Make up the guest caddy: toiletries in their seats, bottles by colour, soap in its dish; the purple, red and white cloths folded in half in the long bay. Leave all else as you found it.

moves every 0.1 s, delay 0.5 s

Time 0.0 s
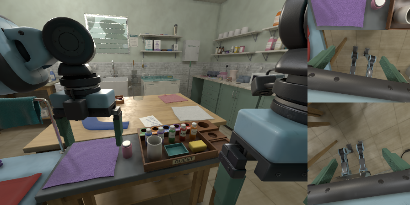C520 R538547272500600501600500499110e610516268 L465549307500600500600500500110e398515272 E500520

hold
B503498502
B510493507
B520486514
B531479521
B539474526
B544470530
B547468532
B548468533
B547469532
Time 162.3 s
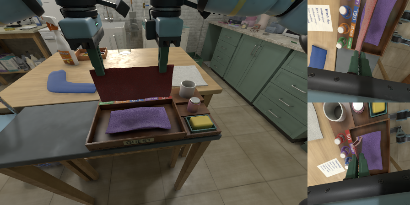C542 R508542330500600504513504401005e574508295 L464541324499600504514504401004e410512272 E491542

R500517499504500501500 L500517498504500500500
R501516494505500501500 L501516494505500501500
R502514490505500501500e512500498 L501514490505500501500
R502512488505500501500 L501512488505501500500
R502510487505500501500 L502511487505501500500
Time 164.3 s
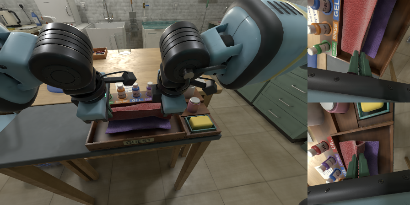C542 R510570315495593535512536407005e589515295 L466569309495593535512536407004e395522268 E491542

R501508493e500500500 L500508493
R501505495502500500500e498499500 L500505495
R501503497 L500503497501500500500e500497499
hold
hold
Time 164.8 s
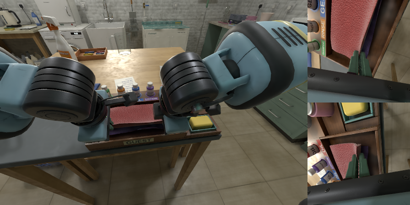C542 R511576309494591541512542410005e589517296 L467576303495591541512541410004e393524268 E491542

hold
R500500500500500500514 L500500500500500500514
hold
hold
hold
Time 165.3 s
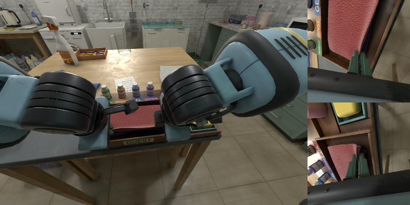C542 R511578307494590543512544411005e589517296 L467578301495590543512544411004e393524268 E491542

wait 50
R500497498 L500497498
R501493496500501500503 L500493496500500500503
R501486492 L501486493
R501482491499500500504 L501481491499500501504
R501479494496500499500 L501479494497500500500
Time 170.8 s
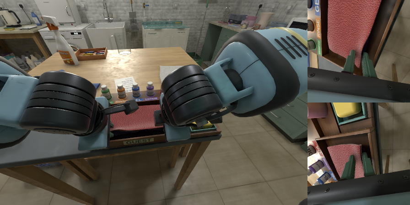C542 R511578307494590543512544411019e589517296 L467577301495590543512543411018e393524267 E491542

R501479498493500499506 L501479498493500499506
R500481502489500498500 L499480502489500499500
R500481505486500498506 L499481505486500498506
R499480506485500498500 L499480506484499498500
R499478506484500498505e495496500 L499479507484499498505
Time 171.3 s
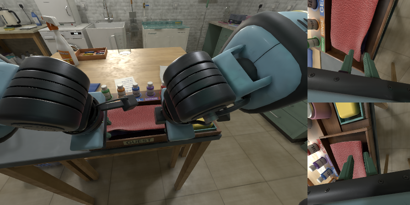C542 R511572304494590542512543410026e589514295 L467571298494590542512543410025e394521267 E491542

R499479506485500498500e493495500 L499479506485500498500
R499480506487500498500 L499480505487500498500
R500485505490500499500 L499485504490500498500
R500490503493500499500 L499490503493500499500e505495501
L500496502
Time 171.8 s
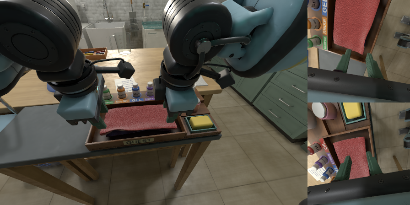C542 R511561305497598520513520403043e590512293 L467560299497598519513520403042e395518266 E491542

L500498501500500500503
R500500500 L500500500
L500500500500500500500
hold
hold
